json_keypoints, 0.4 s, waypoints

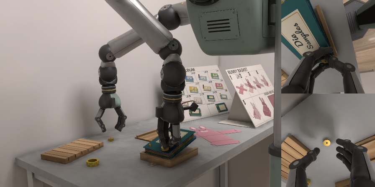R 624 -48 59, -1 0 -100, -46 -89 0, 44, tips 0 -32 145, 23 30 147, 0 30 146, -23 30 146. L 266 36 69, 13 -7 -99, -87 48 -14, 0, tips 0 -1 139, 23 4 141, 0 -12 146, -23 5 139. Base. Camera -289 830 376, 64 -76 -14, -77 -64 -4
{"right": {"points": [625.5, -48.1, 179.4, 639.3, -19.8, 59.3, 609.6, -76.5, 59.5], "thumb": [0.0, -31.9, 144.8], "index": [23.0, 29.9, 147.0], "middle": [0.0, 29.8, 146.4], "ring": [-23.0, 29.9, 146.3]}, "left": {"points": [250.8, 44.8, 188.1, 257.2, 40.9, 67.9, 274.5, 31.3, 70.8], "thumb": [0.0, -0.8, 139.3], "index": [23.0, 3.5, 140.9], "middle": [0.0, -12.1, 145.9], "ring": [-23.0, 5.3, 139.1]}, "base": [0.0, 0.0, 0.000]}

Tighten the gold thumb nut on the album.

{"right": {"points": [625.8, -48.1, 179.2, 639.7, -19.7, 59.1, 609.9, -76.6, 59.4], "thumb": [0.0, -32.0, 145.2], "index": [23.0, 30.3, 147.0], "middle": [0.0, 30.0, 147.2], "ring": [-23.0, 30.0, 147.1]}, "left": {"points": [254.9, 46.9, 186.8, 259.3, 44.6, 66.5, 277.1, 35.8, 69.0], "thumb": [0.0, -5.8, 135.3], "index": [23.0, -1.5, 142.9], "middle": [0.0, -1.1, 141.9], "ring": [-23.0, -1.7, 143.1]}, "base": [0.2, 0.1, 0.000]}
